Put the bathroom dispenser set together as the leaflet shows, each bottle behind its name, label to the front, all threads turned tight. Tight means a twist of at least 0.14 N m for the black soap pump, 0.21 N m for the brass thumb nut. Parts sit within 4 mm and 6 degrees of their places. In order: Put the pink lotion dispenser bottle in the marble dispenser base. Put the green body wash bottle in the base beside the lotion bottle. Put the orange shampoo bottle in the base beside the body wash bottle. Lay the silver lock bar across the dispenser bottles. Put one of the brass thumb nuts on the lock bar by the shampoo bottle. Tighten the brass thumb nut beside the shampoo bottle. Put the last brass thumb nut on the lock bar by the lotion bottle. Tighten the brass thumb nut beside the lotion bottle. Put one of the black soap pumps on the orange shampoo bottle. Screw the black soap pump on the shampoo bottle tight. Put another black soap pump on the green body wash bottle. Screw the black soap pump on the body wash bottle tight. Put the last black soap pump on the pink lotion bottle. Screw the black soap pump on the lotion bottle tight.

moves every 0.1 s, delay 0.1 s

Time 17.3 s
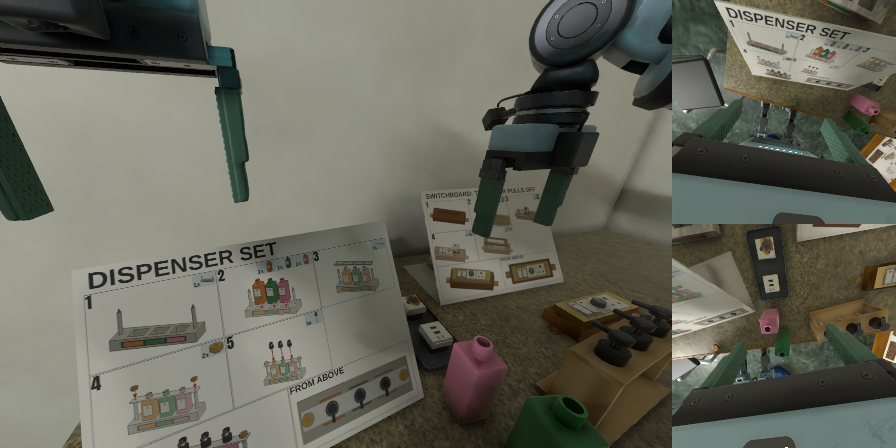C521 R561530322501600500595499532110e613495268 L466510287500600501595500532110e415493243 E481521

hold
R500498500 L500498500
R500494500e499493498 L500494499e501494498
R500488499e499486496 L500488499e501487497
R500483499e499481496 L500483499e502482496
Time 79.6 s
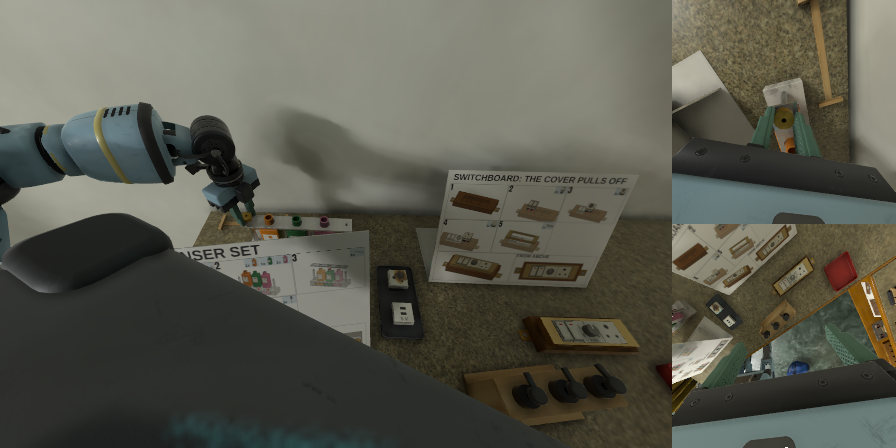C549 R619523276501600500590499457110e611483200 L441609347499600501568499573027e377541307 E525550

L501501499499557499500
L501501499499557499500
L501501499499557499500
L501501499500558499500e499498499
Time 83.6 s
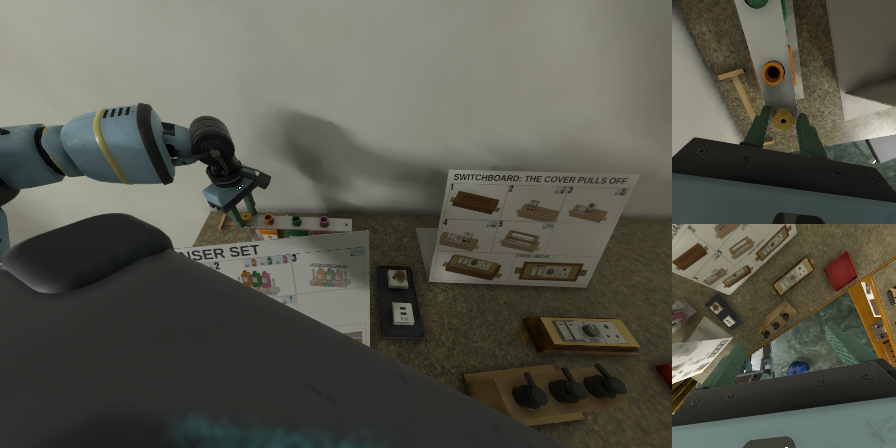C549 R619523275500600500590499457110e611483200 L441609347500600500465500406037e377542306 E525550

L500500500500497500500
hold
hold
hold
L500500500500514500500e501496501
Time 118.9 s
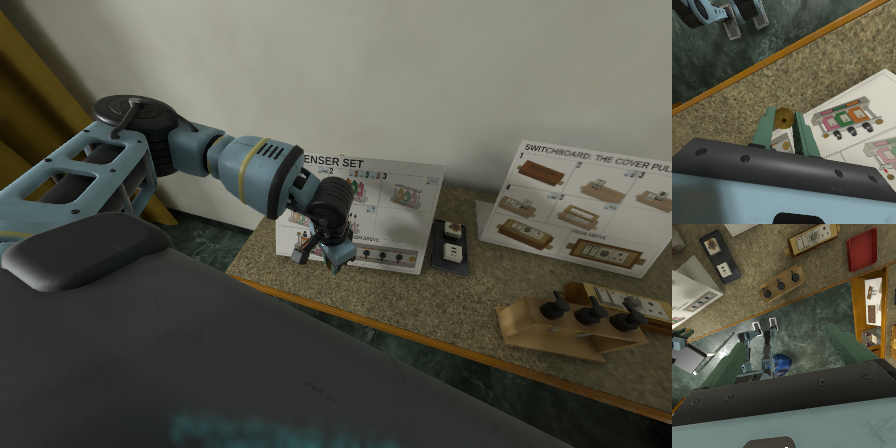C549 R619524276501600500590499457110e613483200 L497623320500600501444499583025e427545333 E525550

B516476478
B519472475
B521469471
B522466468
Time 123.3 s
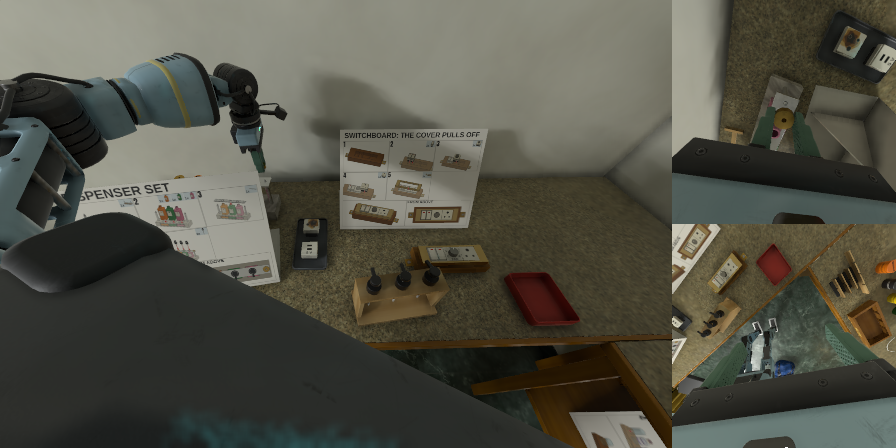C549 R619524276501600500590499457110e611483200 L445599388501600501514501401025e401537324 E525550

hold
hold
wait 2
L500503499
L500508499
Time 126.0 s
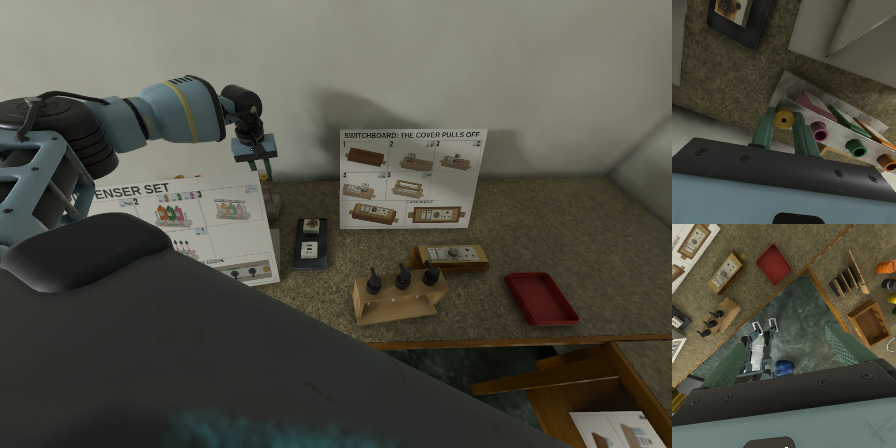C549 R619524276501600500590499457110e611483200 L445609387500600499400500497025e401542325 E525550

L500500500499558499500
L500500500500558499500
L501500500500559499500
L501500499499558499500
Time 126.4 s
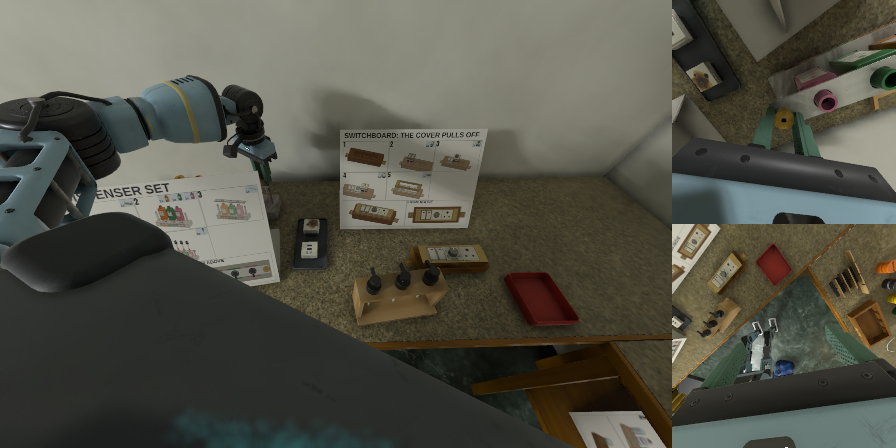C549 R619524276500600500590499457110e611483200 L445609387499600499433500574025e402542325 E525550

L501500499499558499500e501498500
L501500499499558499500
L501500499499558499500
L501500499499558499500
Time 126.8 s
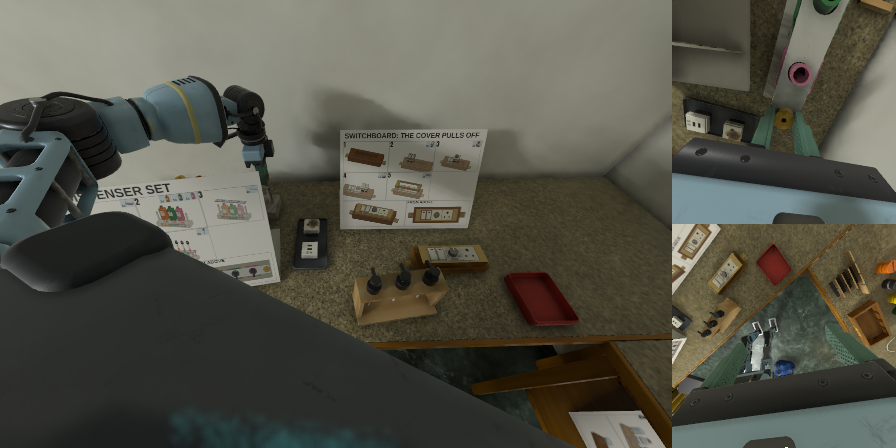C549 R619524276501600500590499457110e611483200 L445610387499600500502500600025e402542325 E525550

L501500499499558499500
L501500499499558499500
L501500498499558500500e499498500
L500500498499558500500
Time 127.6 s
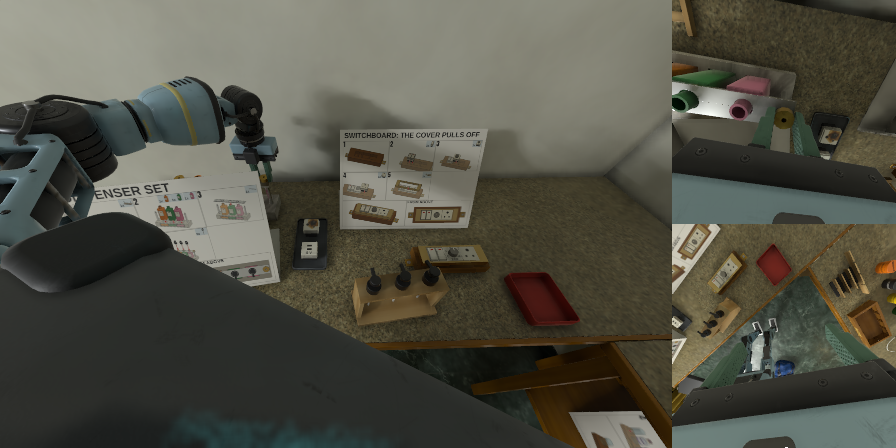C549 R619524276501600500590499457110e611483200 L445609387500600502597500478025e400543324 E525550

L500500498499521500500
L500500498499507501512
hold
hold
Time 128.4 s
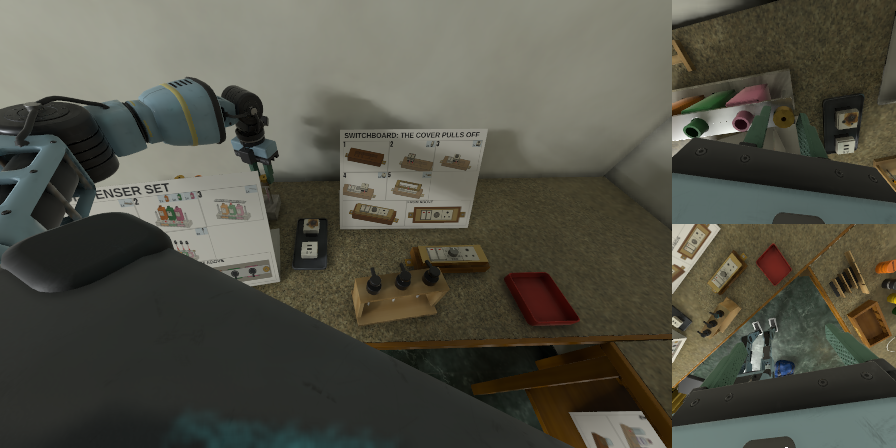C549 R619524276500600500590499457110e611483200 L445609387499600501595501469037e400543324 E525550

L500500500500456500500
L500501500500447500500
L500500500500443500500e500498500
L499500500500442500500
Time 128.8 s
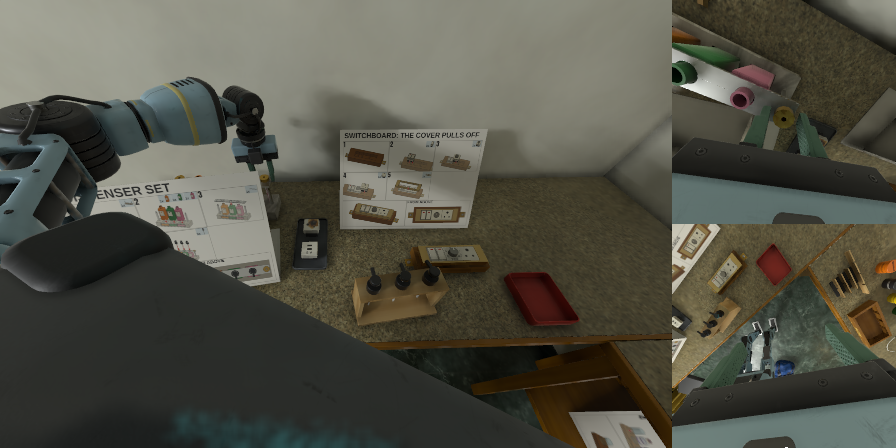C549 R619524276501600500590499457110e611483200 L445609387499600501591501541037e401543325 E525550

L500500500500443500500
L500500500501443500500
L500501500501443500500e500498500
L500500500500442500500
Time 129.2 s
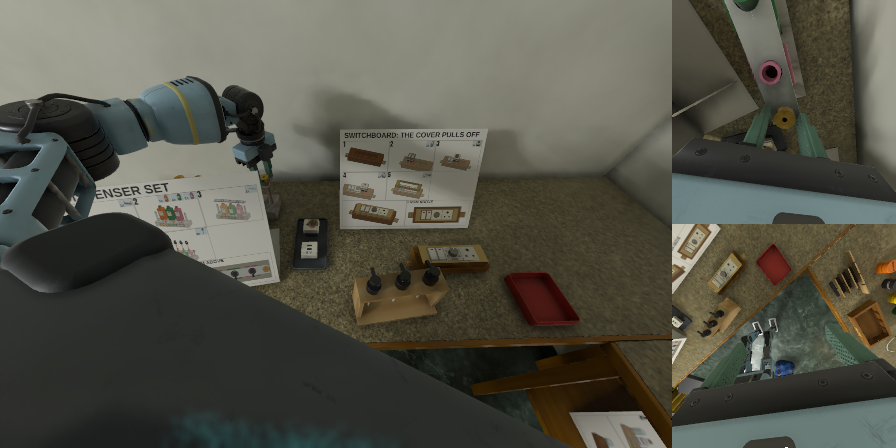C549 R619524276501600500590499457110e611483200 L445609387499600500530500596037e401542325 E525550

L500499500500442500500
L500500500500441500500
L500500500500440501500
L500501500500440501500e501497500
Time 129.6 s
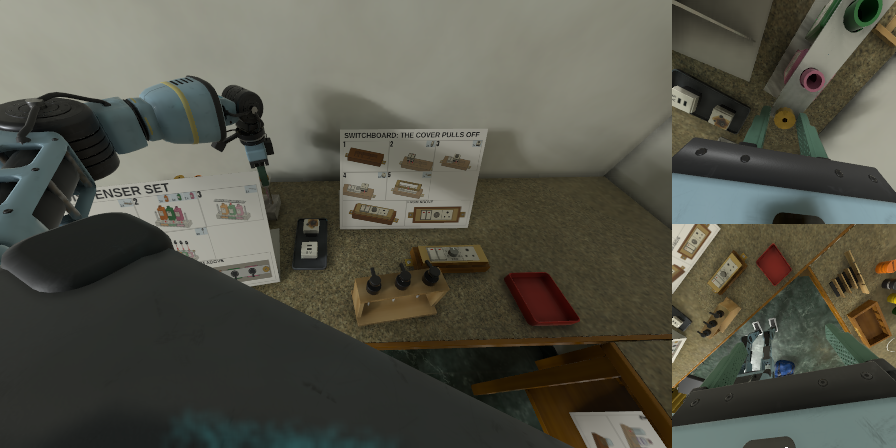C549 R619524276501600500590499457110e611483200 L445609387499600499445500584037e401542325 E525550

L500500500501440500500
L500500500501440500500
L500500500500440500500
L500500500500441501500
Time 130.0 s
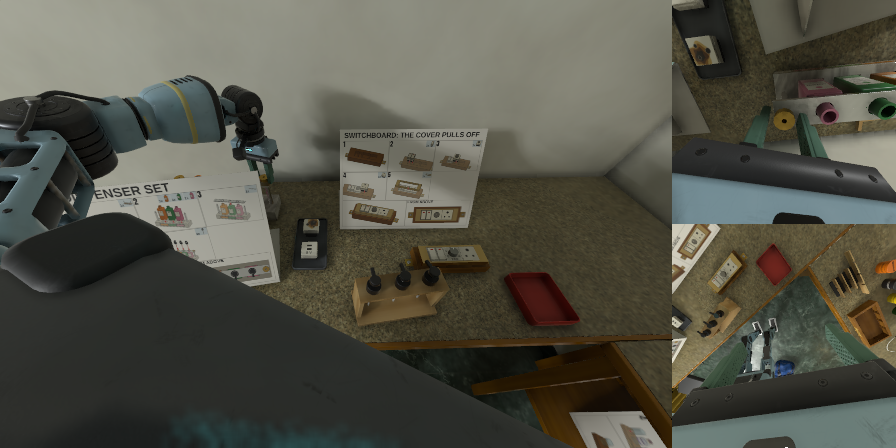C549 R619524276501600500590499457110e611483200 L445609387500600499401500510037e401542325 E525550

L500500500500442501500e501496500
L500500500500443500500
L500499501500443500500
L500500500500443501500
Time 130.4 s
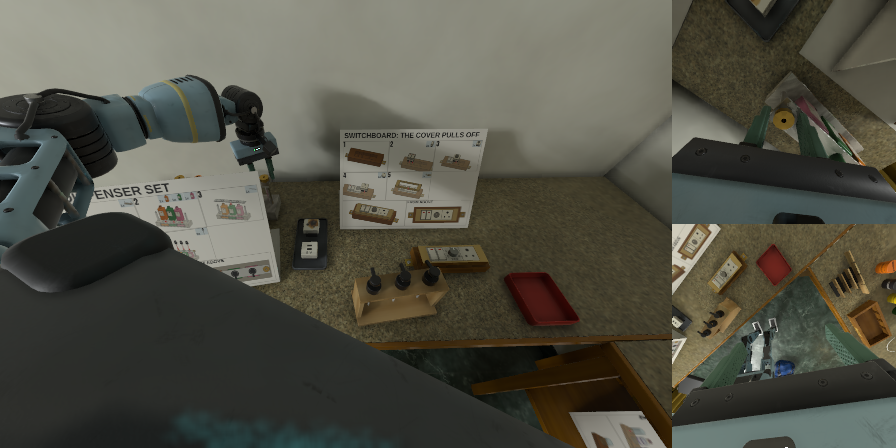C549 R619524276500600500590499457110e611483200 L445609387501600499427500431037e401541325 E525550

L500500500500443501500
L500500500500443500500
L500500500500444500500e499496499
L500500500500452500500
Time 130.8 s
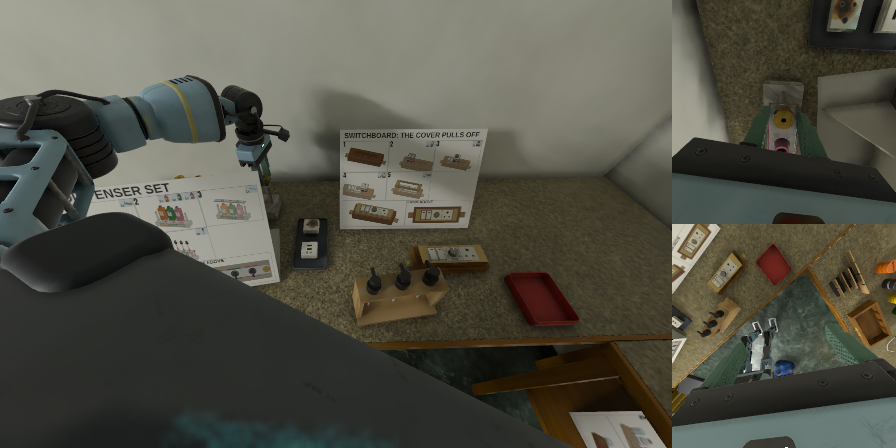C549 R619524276501600500590499457110e611483200 L445609387501600500503500400037e401541325 E525550

L500500500500463500463
L500500500500480500500
hold
hold
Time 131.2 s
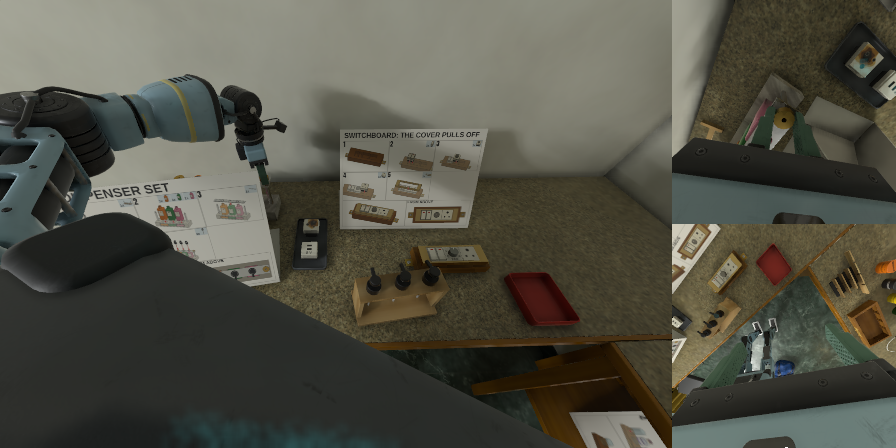C549 R619524276501600500590499457110e611483200 L445609387501600500537500407026e401540325 E525550

hold
hold
L500500499500516500500
L500500499500533500500
L500500499500546500500
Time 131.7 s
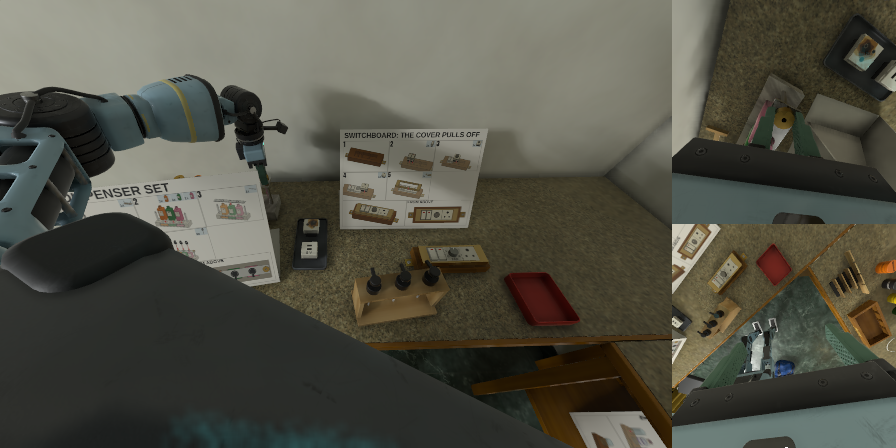C549 R619524276501600500590499457110e611483200 L445609387501600500514500401025e401541324 E525550

L500500499500553500500
L500500499499557500500e502498500
L500500500499558499500
L500500500499558499500
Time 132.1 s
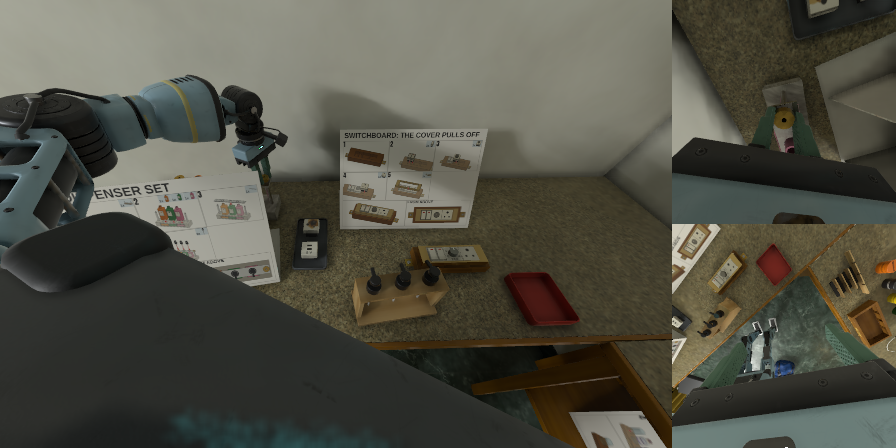C549 R619524276501600500590499457110e611483200 L445610387501600499437500422025e401541325 E525550

L500500500499558500500
L500500500500558500500
L500500500500559500500
L500500500499560500500
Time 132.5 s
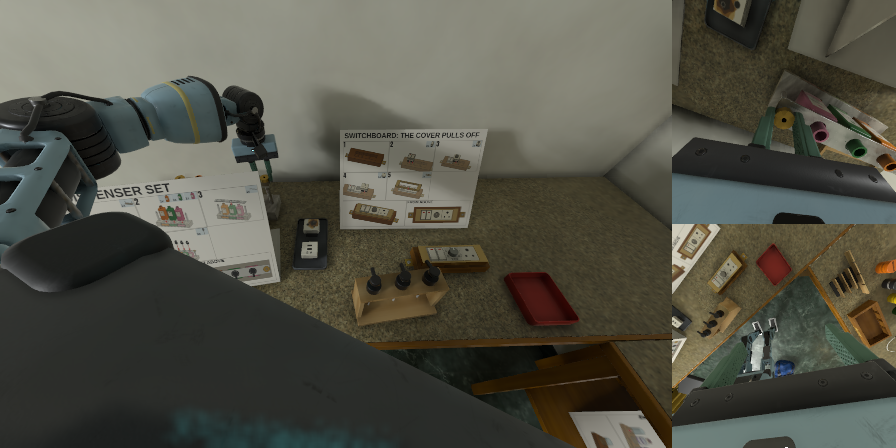C549 R619524276500600500590499457110e611483200 L445610387500600499400499497025e402542325 E525550

L501500499499560500500e501497500
L501500499500560500500
L501500499499561499500
L501500499499561500500
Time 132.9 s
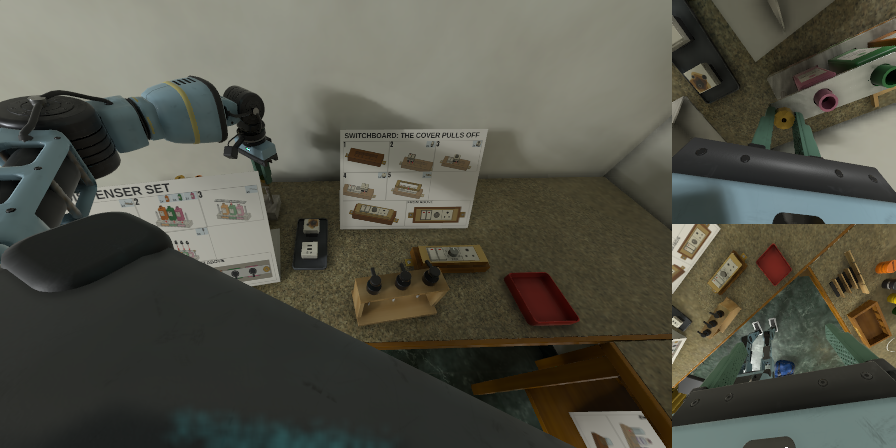C549 R619524276501600500590499457110e611483200 L445610387499600500435499576025e402542325 E525550

L501500499499561500500
L501500499499560499500
L501500499499560499500e498499499
L501500498499559500500
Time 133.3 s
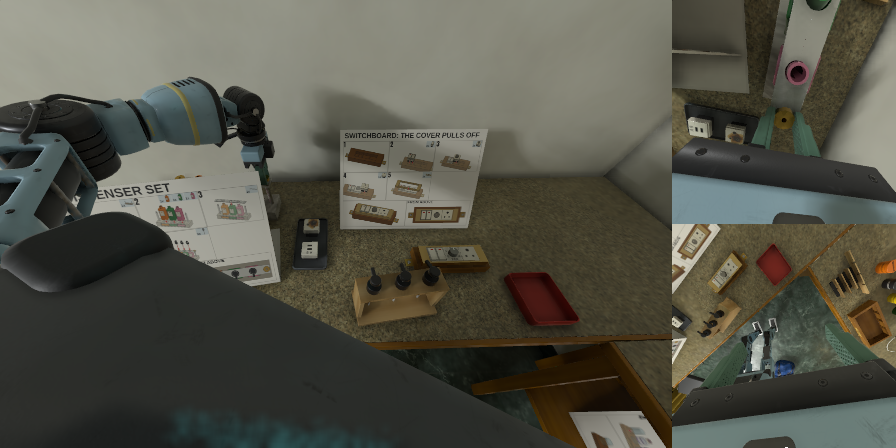C549 R619524276501600500590499457110e611483200 L445610387499600501519499598025e401542325 E525550

L501500498499559499500
L500500498499558499500
L500500498499558500500
L500500498499557500500e501498501
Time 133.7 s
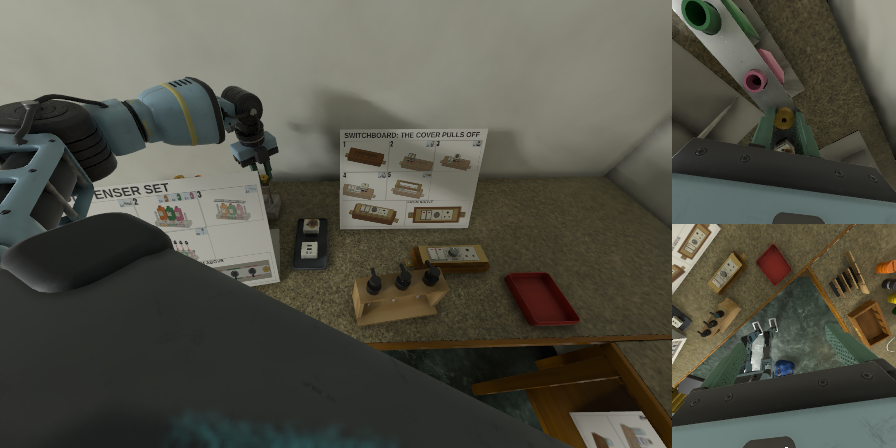C549 R619524276501600500590499457110e611483200 L445609387500600502587499549025e400543324 E525550

L500500498499557500500
L500500498499554500500
L500500498499547500500
L500500498499533500500
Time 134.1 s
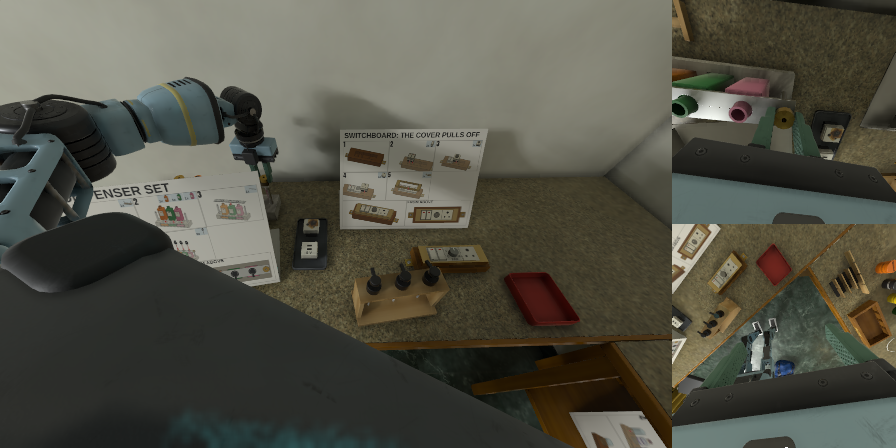C549 R619524276500600500590499457110e611483200 L445610387501600502596500473025e400543324 E525550

L500500498499516500500
L500500498499504500512
hold
hold
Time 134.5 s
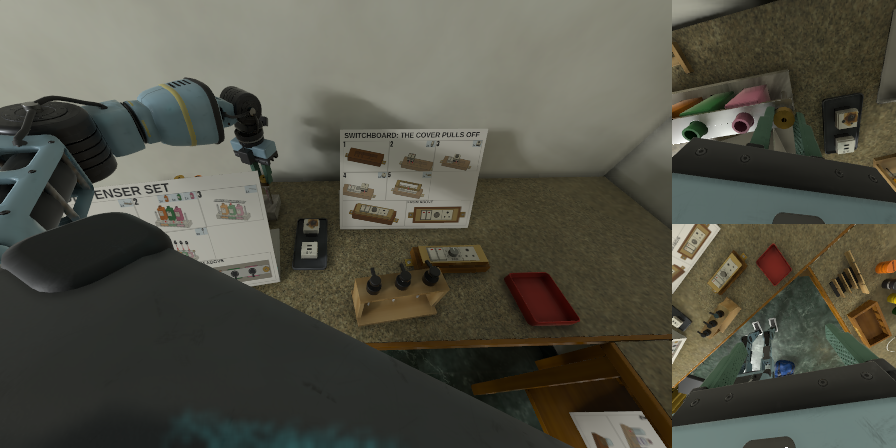C549 R619524276500600500590499457110e611483200 L445610387501600501592499460037e400543324 E525550

hold
L500500501500493500500
L500500501500478501500
L500500500500463501500
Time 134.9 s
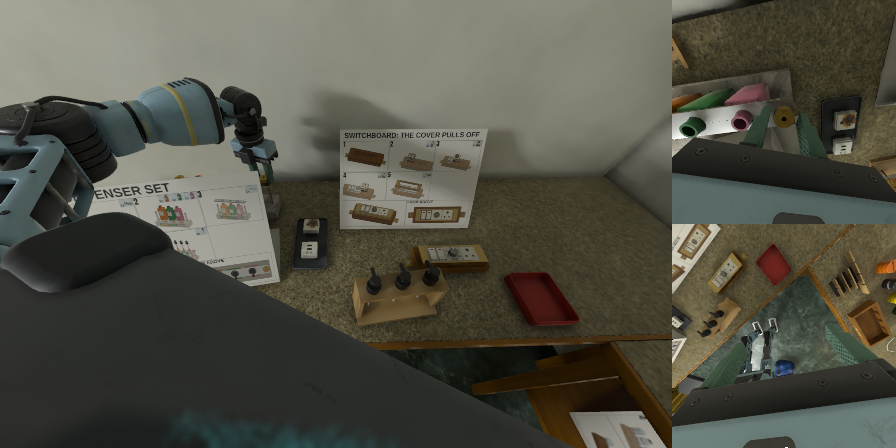C549 R619524276501600500590499457110e611483200 L445610387501600501597500474037e400543324 E525550

L500500500500452500500e502497501
L500500500500445500500
L500500501500442500500
L500501500500443500500
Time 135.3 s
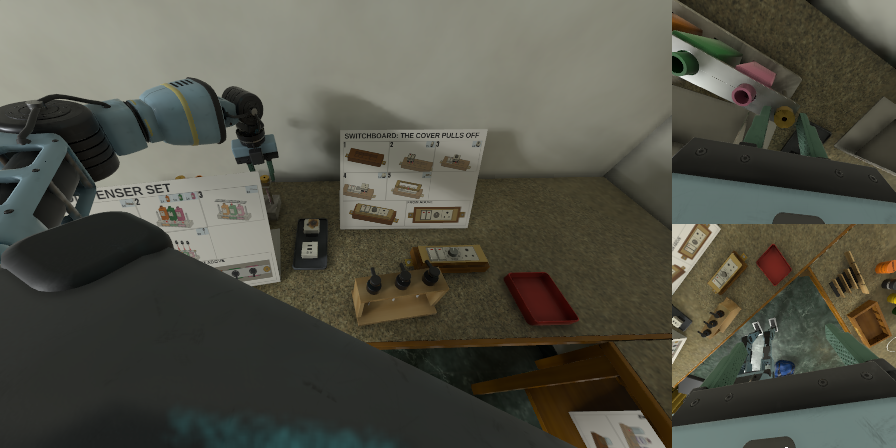C549 R619524276501600500590499457110e611483200 L445610387500600501592500539037e401543325 E525550

L500500500500443500500
L499500500500442500500e501497501
L499500500500442501500
L500499500500442500500
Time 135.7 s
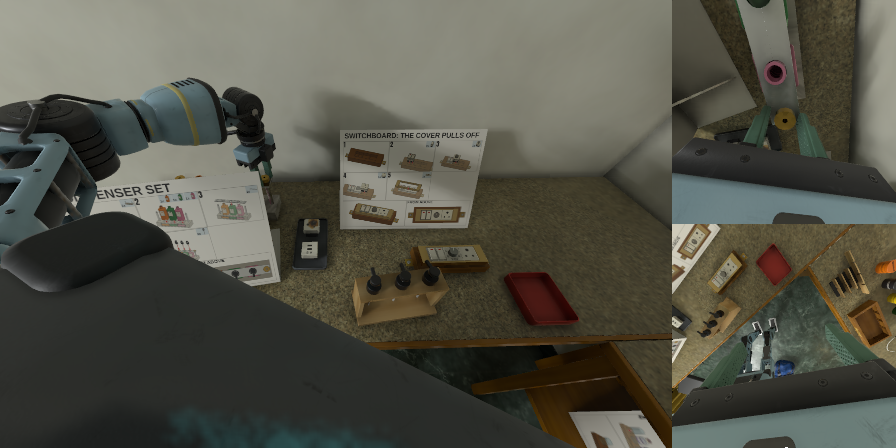C549 R619524276501600500590499457110e611483200 L445610387499600500520500598037e401542325 E525550

L501500500500442500500
L500500500500441500500
L500500500500440501500e501496500
L500500500500440501500
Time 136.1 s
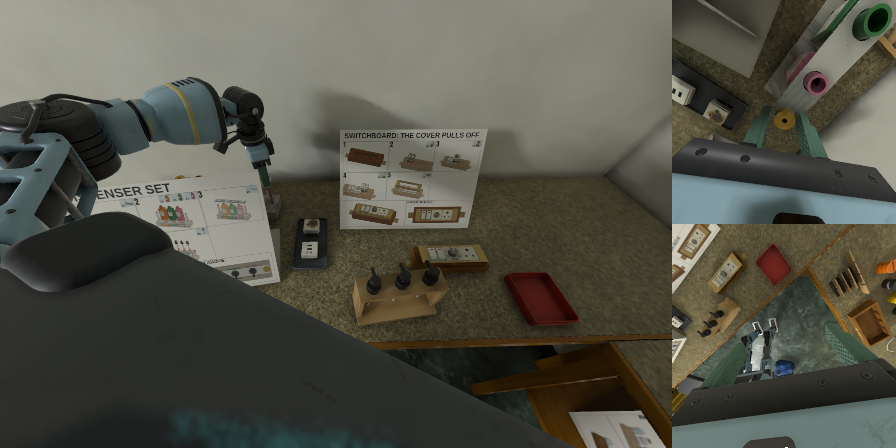C549 R619524276501600500590499457110e611483200 L445610387500600499438500578037e401542325 E525550

L500500500501440501500
L500500500501439500500
L500500500500441500500
L500500500500442500500
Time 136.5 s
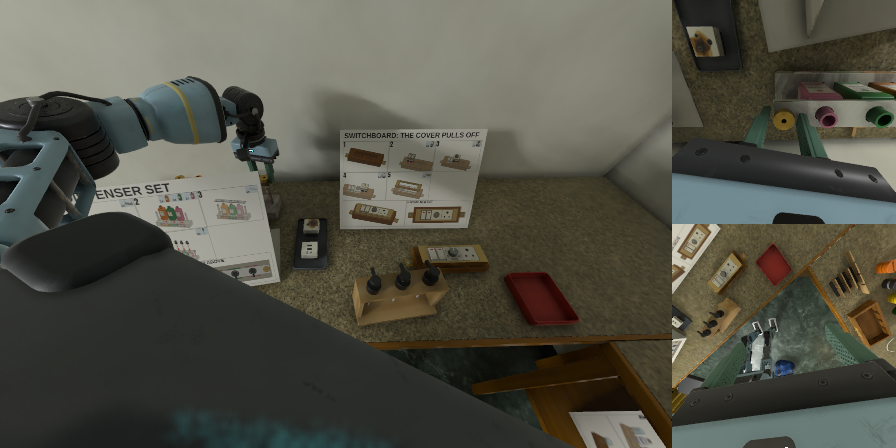C549 R619524276501600500590499457110e611483200 L445610387500600499400500501037e401542325 E525550

L500500500500442500500e500497500
L500500500500442500500
L500500500500442501500
L500500500500443501500
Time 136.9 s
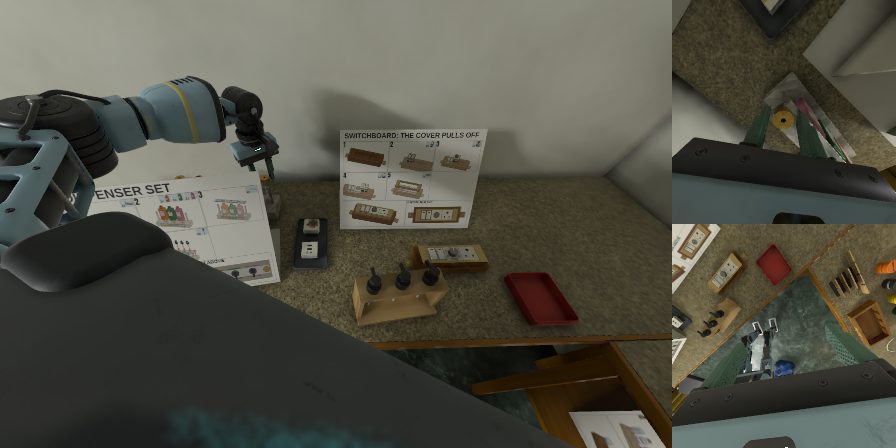C549 R619524276500600500590499457110e611483200 L445610387500600500434500425037e401542325 E525550

L500500500500443500500
L500500500500443500500e499496499
L500500500500448500500
L500499500500455500463
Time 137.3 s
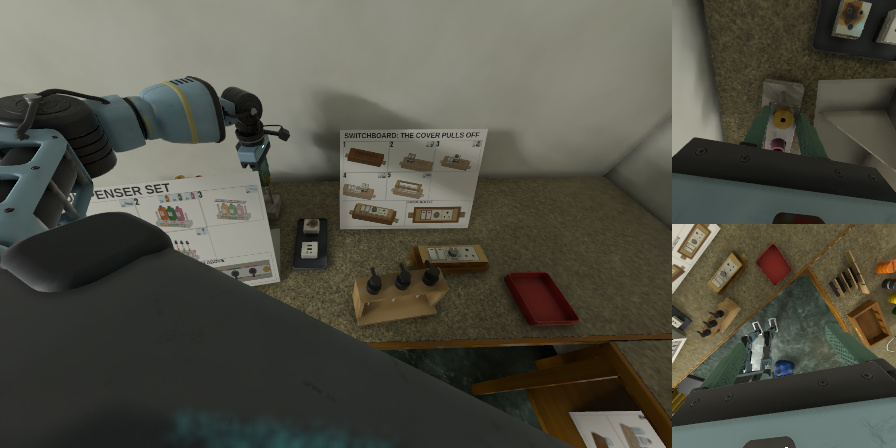C549 R619524276500600500590499457110e611483200 L445610387501600500510500401037e401540325 E525550

L500500500500470500500
L500500500500487500500
hold
hold
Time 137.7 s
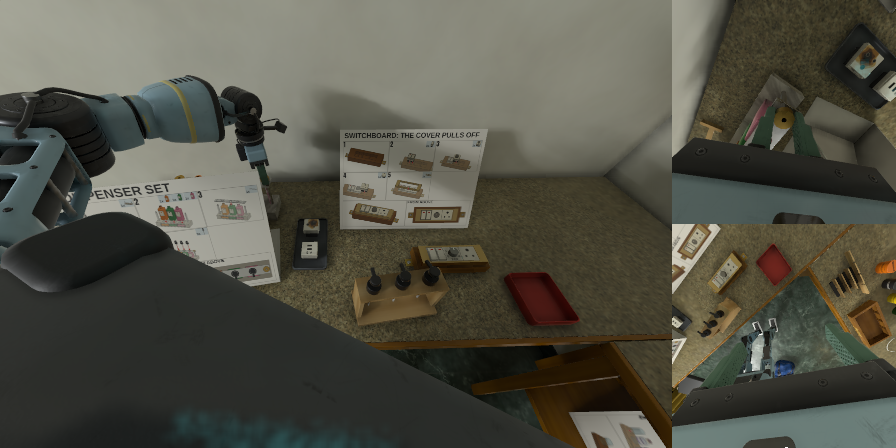C549 R619524276501600500590499457110e611483200 L445610387501600501537500407025e401541325 E525550

hold
L500500499500516500500
L500500499500533500500
L500500499499546500500
L500500499499554500500
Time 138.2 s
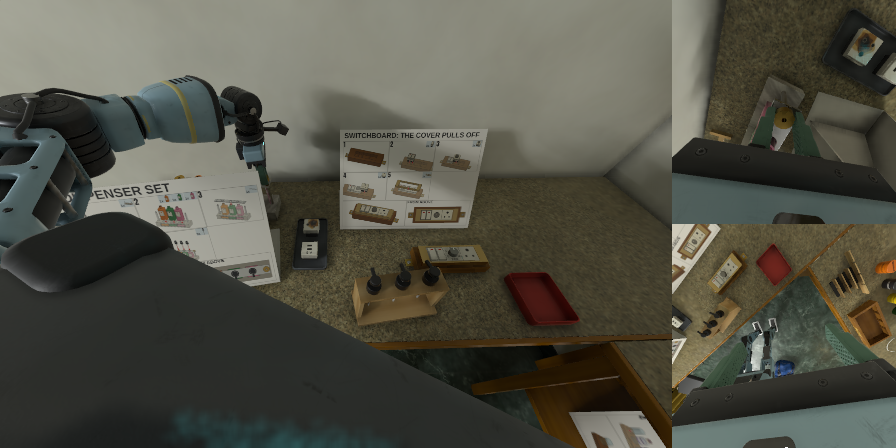C549 R619524276501600500590499457110e611483200 L445610387501600500506500400025e401541325 E525550

L500500499499557499500
L499500499499558499500e501499501
L500500499499558500500
L500500499500557500500
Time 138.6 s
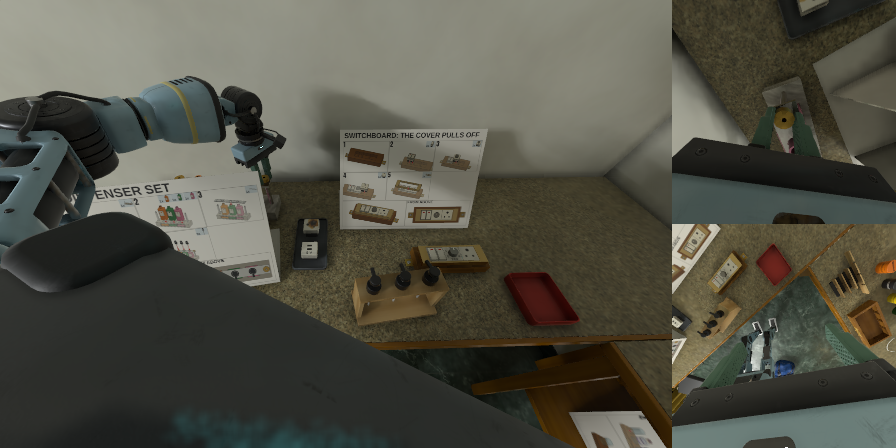C549 R619524276500600500590499457110e611483200 L444609387501600499429500429025e401541325 E525550

L500500499500558500500
L500500499499560500500
L500500499499560500500e502499501
L500500499499560500500
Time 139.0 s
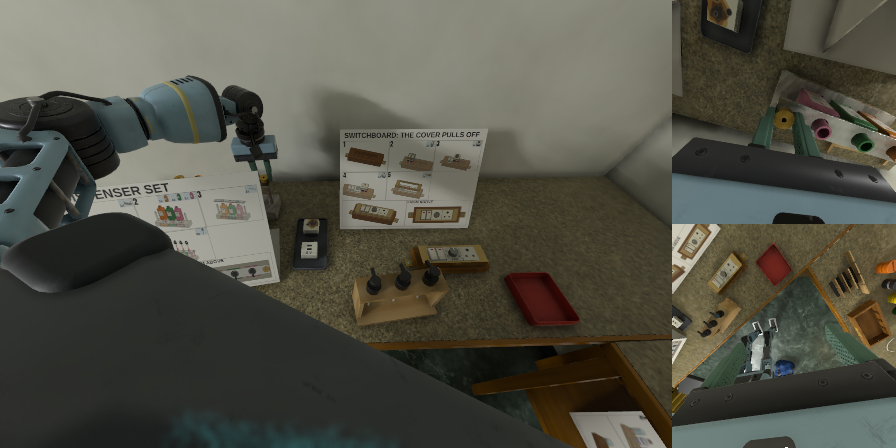C549 R619524276501600500590499457110e611483200 L445609387500600499400500508025e402542325 E525550

L500500499499560500500
L500500499499560499500
L500500499499561499500
L500500499499560500500e500498500
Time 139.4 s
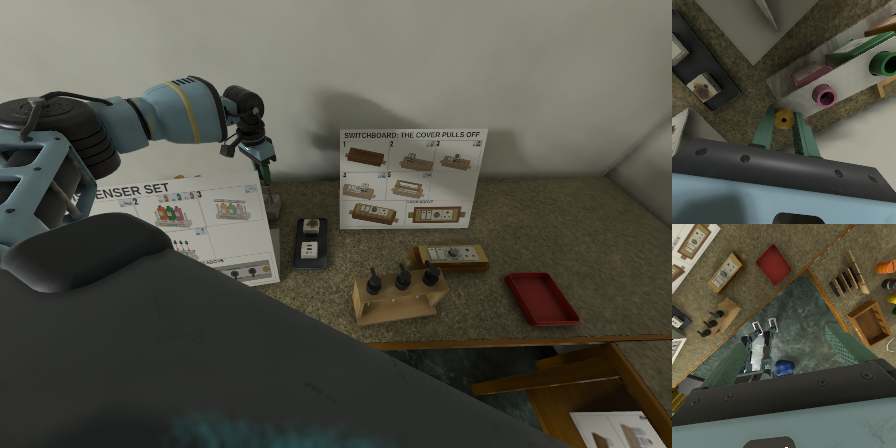C549 R619524276500600500590499457110e611483200 L445609387499600500444499583025e401542325 E525550

L501500499499560500500
L501500499499560500500
L500500498499560500500
L500500498499559500500
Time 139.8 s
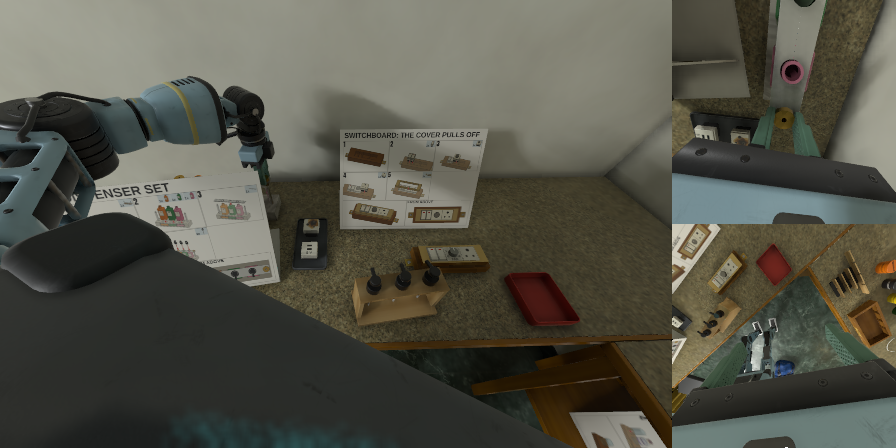C549 R619524276501600500590499457110e611483200 L445610387499600502529499596025e401542324 E525550

L500500498499558500500e499499499
L500500498499557500500
L500500498499557500500
L500500498499558500500
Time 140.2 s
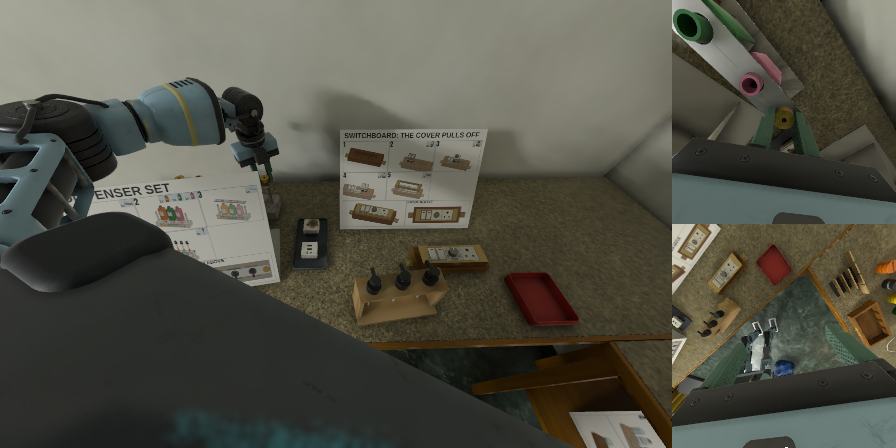C549 R619524276500600500590499457110e611483200 L445610387500600503592499540025e400543324 E525550

L500500498499554500500
L500500498499546500500
L500500498499533500500e501498501
L500500498499516501500
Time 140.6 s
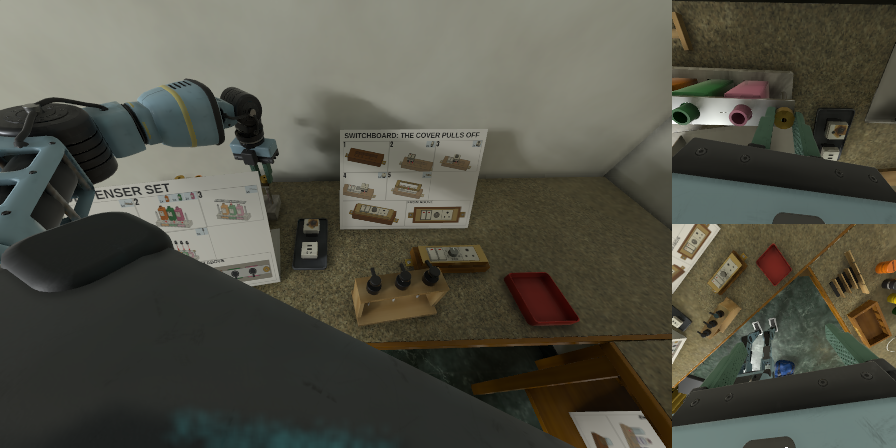C549 R619524276501600500590499457110e611483200 L445610387501600502595500468025e400543324 E525550

L500500498499505501512
hold
hold
hold
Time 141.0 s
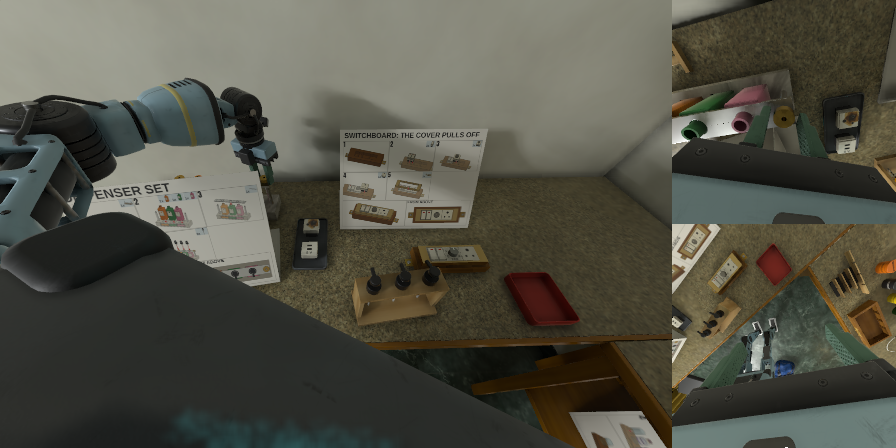C549 R619524276501600500590499457110e611483200 L445610387501600501592500460037e400543324 E525550

L500500501500492500500
L500500501500477500500
L500500500500462500500
L500500500500451500500
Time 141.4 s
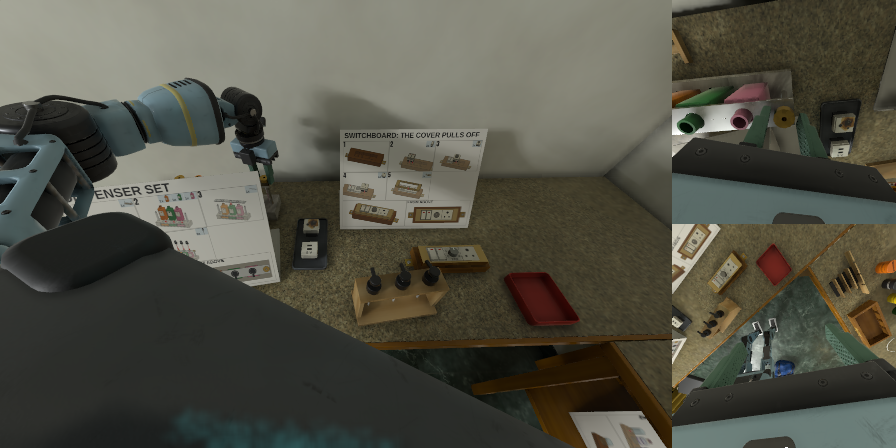C549 R619524276501600500590499457110e611483200 L445610387500600501598500481037e400543324 E525550

L500500500500444500500
L500500500500441500500e502497501
L500500500499441500500
L500500501500442500500
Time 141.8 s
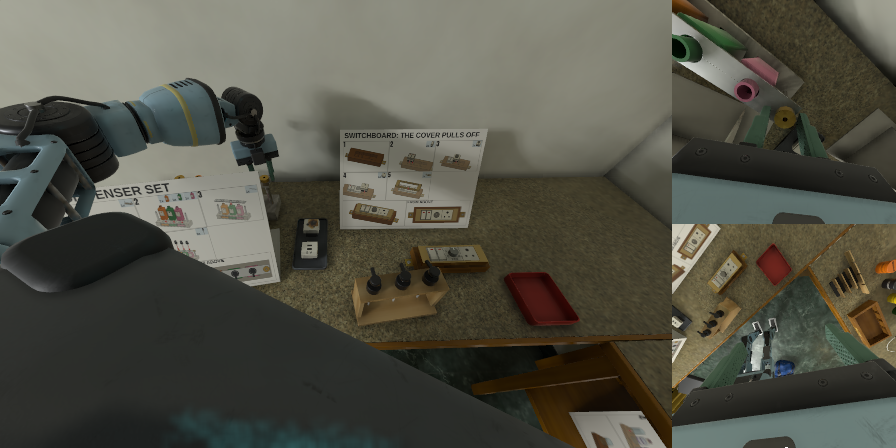C549 R619524276501600500590499457110e611483200 L445610387500600501580500560037e401543325 E525550

L500501500500442500500
L500500500500442500500
L500500500500442500500e501497501
L500500500500442501500
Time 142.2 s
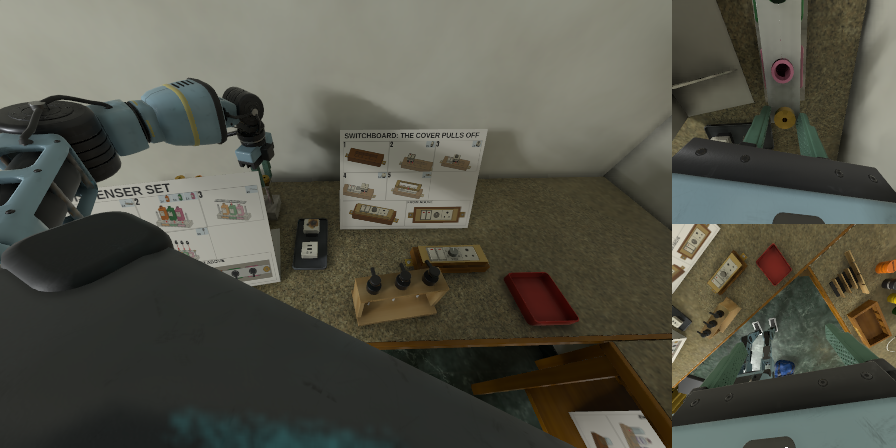C549 R619524276501600500590499457110e611483200 L445610387500600500507500600037e401543325 E525550

L500499500500441501500
L500500500500440500500
L500501500500439500500
L499500500500440501500e500497500
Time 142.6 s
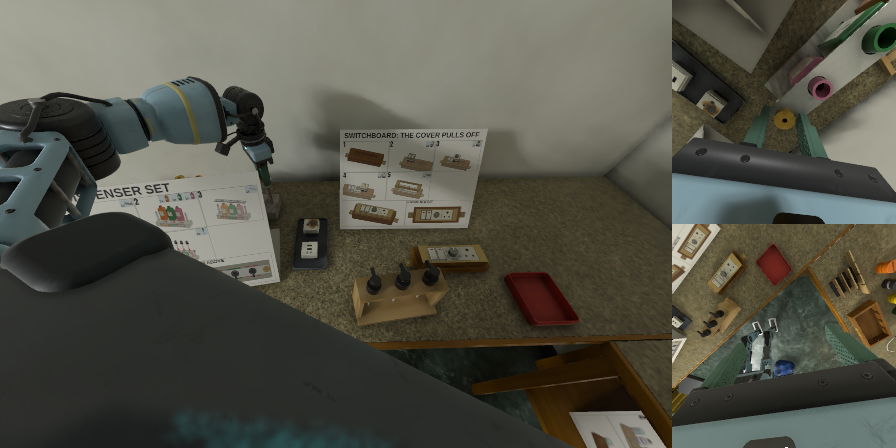C549 R619524276501600500590499457110e611483200 L445610387500600499427500568037e401543325 E525550

L500500500500440501500
L501500500501441501500
L500499500501442500500
L500500500500443500500
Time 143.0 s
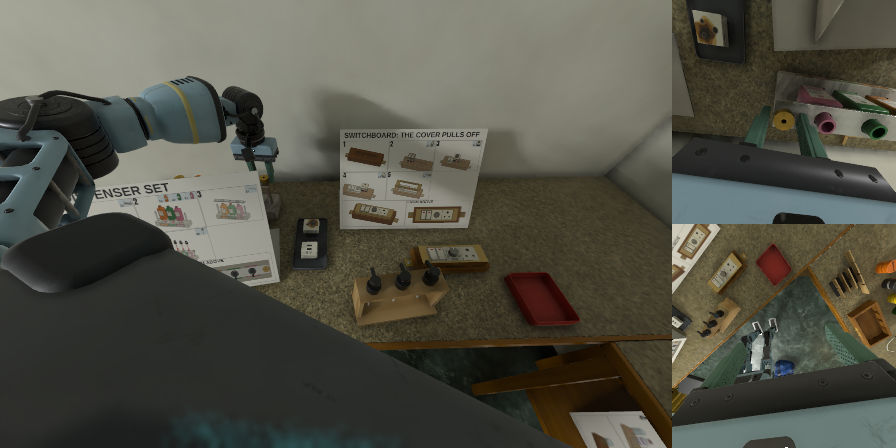C549 R619524276500600500590499457110e611483200 L445610387500600500401500487037e401542325 E525550

L500500500500443500500e501497500
L500500500500443501500
L500499500500443500500
L500501499500442500500
